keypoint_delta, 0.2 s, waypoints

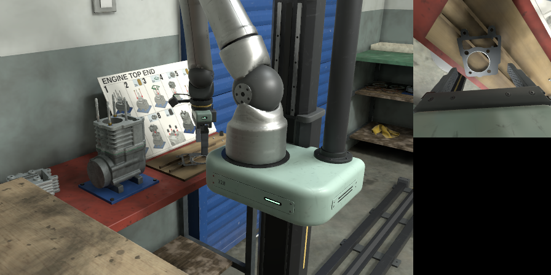R -20 468 1202, -1 100 0, -16 0 99, 105. Base. Camera 1273, 0 35 94, 100 1 0

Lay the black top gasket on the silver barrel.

R500510500500500500500500500 B500500500
